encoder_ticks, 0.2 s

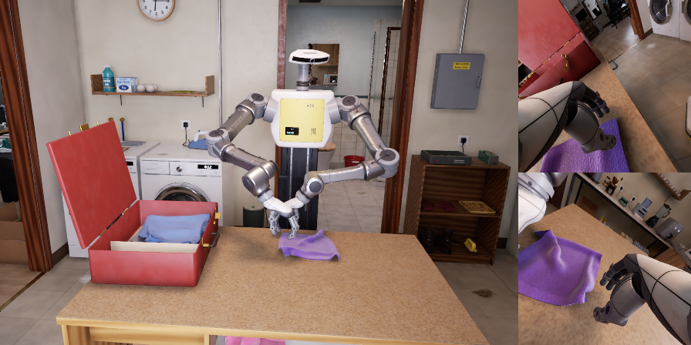R joints 64 34 -67 73 95 -51 -39, 719 -64 100, 0 0 -100, 19 98 0, 44, tips 14 21 134, 25 81 135, 6 81 135, -11 81 132. L joints 53 32 -80 105 58 -44 -2, 513 -55 35, -1 0 -100, -8 100 0, 44, tips 14 -21 134, 25 -81 136, 7 -81 136, -12 -81 131. Torso joints 809. Base. Camera 2147 -31 729, -96 -8 -27, -9 100 1
2773,2433,1285,2879,3128,1464,1605,44,14,21,134,25,81,135,6,81,135,-11,81,132,2650,2411,1142,3238,2712,1549,2025,44,14,-21,134,25,-81,136,7,-81,136,-12,-81,131,809,0,0,2048

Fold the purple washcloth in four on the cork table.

2778,2438,1273,2872,3145,1470,1592,44,14,21,134,25,80,135,6,81,135,-11,82,132,2644,2400,1137,3220,2707,1559,2017,44,14,-21,134,25,-81,136,7,-81,136,-12,-81,131,809,0,0,2048
